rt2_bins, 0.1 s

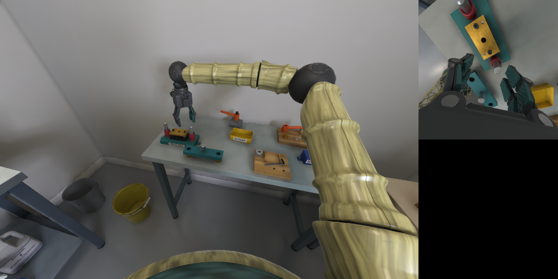R 787 50 1010, -1 -1 -100, 43 -90 0, 68. Camera 136 -9 1385, 78 -8 -62, -10 -99 0

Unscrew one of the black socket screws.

0 132 131 129 130 128 115 101
